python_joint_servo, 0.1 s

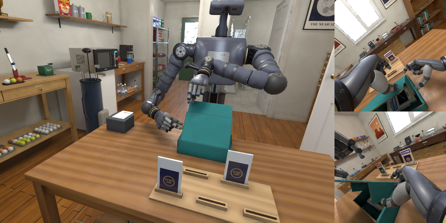R joints 2 27 -7 98 100 -48 -6, 495 -128 114, -4 94 -34, 97 12 20, 48, tips 15 3 124, 15 90 125, 6 43 74, -9 40 66, -21 39 60. L joints 71 9 -83 119 20 -101 88, 465 -86 233, 28 -11 -95, -95 12 -30, 32, tips 15 -14 124, 15 -79 125, 7 -44 74, -10 -40 66, -21 -39 59. Torso joints 690. Base. Camera 1274 31 477, -90 -26 -35, -29 96 3
right.servo_j([0.026, 0.469, -0.126, 1.708, 1.747, -0.839, -0.109])
right.gripper.move(0.048)
right.move_thumb(0.015, 0.003, 0.124)
right.move_index(0.015, 0.090, 0.125)
right.move_middle(0.006, 0.043, 0.074)
right.move_ring(-0.009, 0.040, 0.066)
right.move_little(-0.021, 0.039, 0.060)
left.servo_j([1.247, 0.164, -1.452, 2.074, 0.348, -1.770, 1.543])
left.gripper.move(0.032)
left.move_thumb(0.015, -0.014, 0.124)
left.move_index(0.015, -0.079, 0.125)
left.move_middle(0.007, -0.044, 0.074)
left.move_ring(-0.010, -0.040, 0.066)
left.move_little(-0.021, -0.039, 0.059)
torso.move(0.690)
base.move(0.000, 0.000, 0.000)

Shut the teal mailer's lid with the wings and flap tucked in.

right.servo_j([0.025, 0.429, -0.110, 1.632, 1.833, -0.875, -0.087])
right.gripper.move(0.053)
right.move_thumb(0.015, -0.001, 0.124)
right.move_index(0.015, 0.093, 0.125)
right.move_little(-0.021, 0.039, 0.059)
left.servo_j([1.247, 0.164, -1.452, 2.074, 0.348, -1.769, 1.543])
left.move_ring(-0.010, -0.040, 0.067)
